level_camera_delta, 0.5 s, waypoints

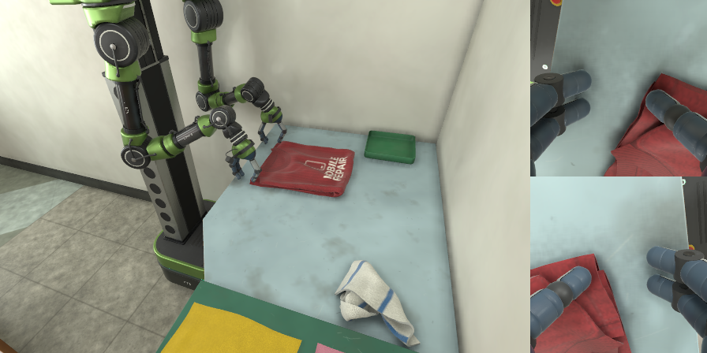R -107 652 876, 0 100 0, -85 0 53, 41, tips 0 -29 145, 12 29 146, -12 28 147. L -7 652 1136, 0 100 0, 99 0 -13, 40, tips 0 29 146, 12 -28 146, -12 -28 146. Base. Camera 676, -4 60 80, 100 6 0

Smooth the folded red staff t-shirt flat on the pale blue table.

R500508500500500500501t500499500i500500500m500500500 L500508501500500500499t500500500i500500500m500500500 B500500500
